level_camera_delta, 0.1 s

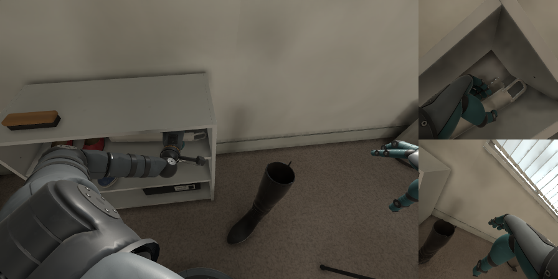R 380 368 204, 2 95 31, 5 -31 95, 96, tips 15 -12 123, 21 106 124, 4 106 125, -13 107 122, -28 104 102. L -113 590 513, 0 80 60, 0 60 -80, 38, tips 15 -20 124, 21 -73 126, 4 -73 125, -12 -74 122, -28 -76 109. Camera 1073, 0 76 65, 100 0 0

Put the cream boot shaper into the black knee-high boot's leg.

R500500500 L498509519500500500500t500500500i500500500m500500500r500500500l500500500
